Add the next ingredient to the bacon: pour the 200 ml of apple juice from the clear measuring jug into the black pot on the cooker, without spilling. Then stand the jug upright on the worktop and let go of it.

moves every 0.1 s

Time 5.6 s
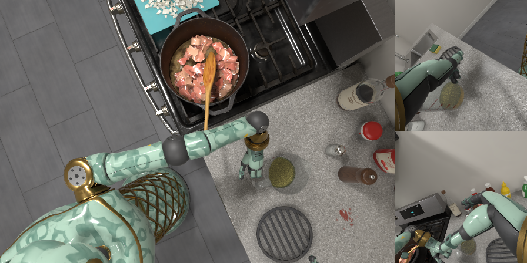C586 R546689190479534592598508519081t513490603i518589604m503590605e498696107 L533758246488599504468493594000t554420567i519439585m504437590e482704251

L498516490502496502500
L497510485499494502500
L497506482497492502500
L497502480497491502500
L497500479497491501500m500500499
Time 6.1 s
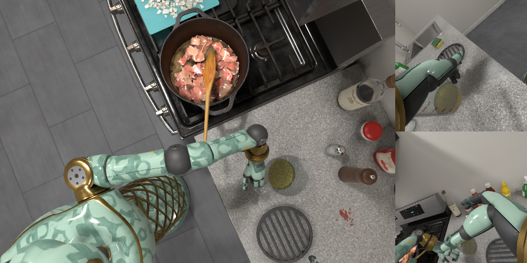C586 R546689190479534592598508519081t513490603i518589604m503590605e498696107 L534762238483599500457493590000t554420567i519439584m504437590e483703246

L499500478496490500500e500491492
L501500476495489500500e499493494
L503500477495488498500e500493495
L503501480495487497500e498491496
L498498489496490495500e497487502
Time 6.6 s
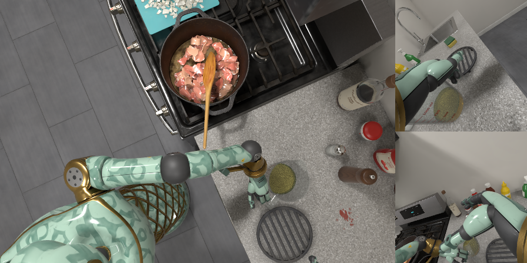C586 R546689190479534592598508519081t513490603i518589604m503590605e498696107 L536763225487598487437502578000t554420567i519439584m504438589e482695241

L491493500497496494500m500499501e494483511
L489489500498503490500e492482513
L492487492499509485500
L498487484501513481500
L504489478503514480500
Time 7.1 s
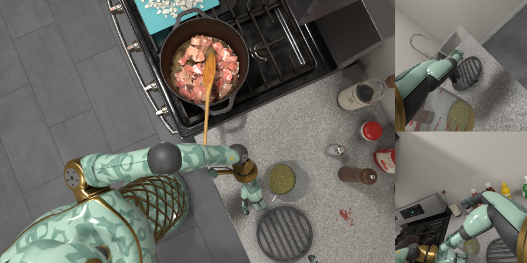C586 R546689190479534592598508519081t513490603i518589604m503590605e498696107 L535757220512598487450518585000t554420567i519439584m504437590e478685246

L507492475503513479500
L510494475502513479500
L512496476503512479500
L513498476503511478500
L513499476502510478500
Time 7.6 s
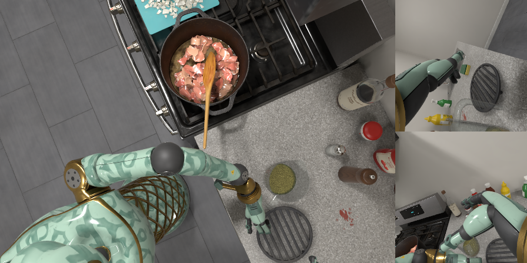C586 R546689190479534592598508519081t513490603i518589604m503590605e498695107 L544754206547587486480526594000t554420567i519439584m504437590e479687247

L512500477502509479500e508524504
L512501479502507480500
L511501480501505481500
L510502481501505482500
L509503483501504483500
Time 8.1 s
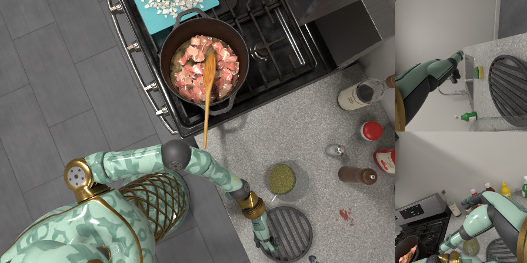C586 R546689190479534592598508519081t513490603i518589604m503590605e498696107 L553754194573566482501526597000t554420567i519439584m504437590e482700249

L507503485501502484500
L506503487500501484500
L505503490500500485500
L503503492500498486500
L501504494500497487500
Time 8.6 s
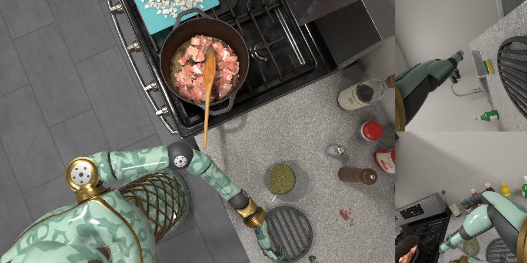C586 R546689190479534592598508519081t513490603i518589604m503590605e498696107 L559755188588544483507525597000t554420567i519439584m504437590e483716249

L500505496500496488500
L498505498501495488500
L496505501501494489500
L495505505501492490500e492524497
L494505507502490492500
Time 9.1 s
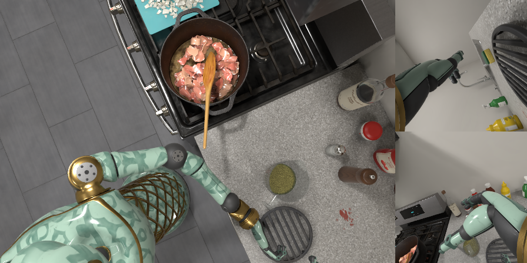C586 R546689190479534592598508519081t513490603i518589604m503590605e498696107 L560759189596526495499523597000t554420567i519439584m504437590e478733248

L493504510503488495500
L493505513505487498500
L493506516506487501500
L492506517507487505500
L492507518508487508500
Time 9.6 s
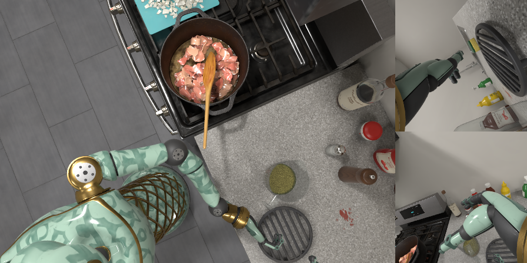C586 R546689190479534592598508519081t513490603i518589604m503590605e498696107 L556762197594528521475512596000t554420567i519439584m504437590e479730251

L491509520509488511500e505484501
L489510520509490513500e506480500
L489510519509491514500e508473495
L490508516508492512500e507474492
L492506512506494509500e504482493
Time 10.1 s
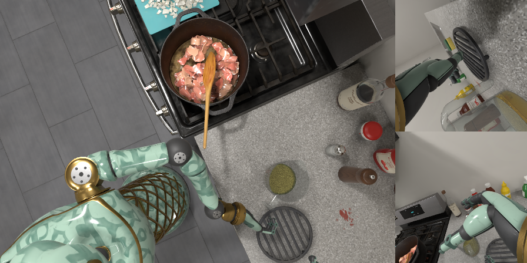C586 R546689190479534592598508519081t513490603i518589604m503590605e498696107 L551768208581542542459489590000t554420567i519439584m504437590e482717251

L495503508503497506500e502491496
L497501504e501495497
hold
hold
hold
hold
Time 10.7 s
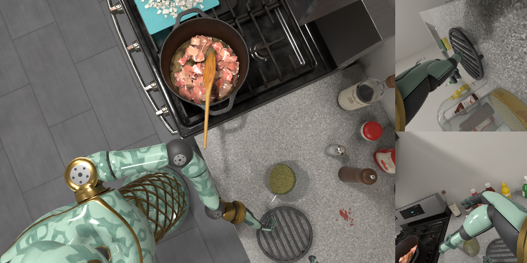C586 R546689190479534592598508519081t513490603i518589604m503590605e498695107 L551769209578544544458486590000t554420567i519439584m504437590e482714250

L497499500
L496499501
hold
hold
Li500501500m500501499
L500499502
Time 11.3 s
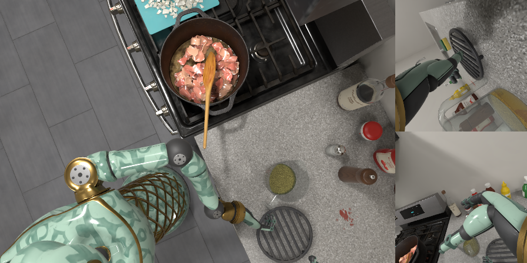C586 R546689190479534592598508519081t513490603i518589604m503590605e498695107 L550768209578544544458486590000t554420567i519439584m504437590e482714250

L503499504i500502499m500503498
L506498507500501500500m500502499
L506498508i500502499m500502498
L506499511i500503498m500503498
L505499513t499499500i500503498m500503498e500498501
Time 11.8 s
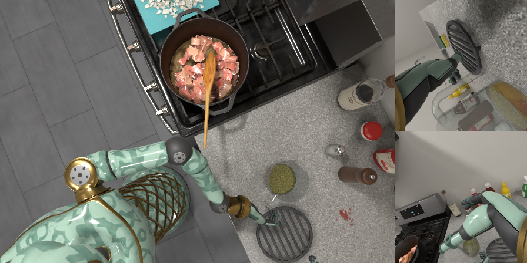C586 R546689190479534592598508519081t513490603i518589604m503590605e498695107 L554768213578545543459486590000t554420567i519443582m504441587e482713252

L504499512t498499500i500504497m500505497e500496500
L503500510t497498500i500505496m500505496
L501500507t496498499i500506495m500506495
L500500506t495498499i500505495m500506494
L500499504t496498499i500505494m500506494
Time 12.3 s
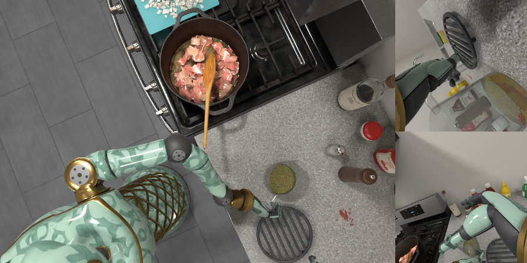C586 R546689190479534592598508519081t513490603i518589604m503590605e498696107 L557768218578545543459486590000t548417566i519450576m504449580e482712253

L500499503t497499499i500505494m500505493
Lt498499500i500504494m500504493
Lt498499500i500503495m500503495
Lt507503502i500500499m500500499
L498500501i500500499m500500499
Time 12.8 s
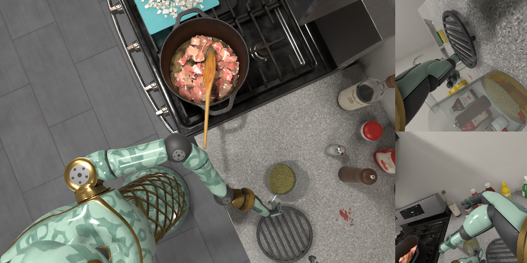C586 R546689190479534592598508519081t513490603i518589604m503590605e498696107 L557768218578545543459486590000t550418566i519455569m504454572e482712253

L499500501i500501497m500501497
Li500500499m500500499
Lt500500499i500501499m500501498
Lt498499499i500501498m500501497
Lt497499499i500501497
Lt496498499i500501496m500501496
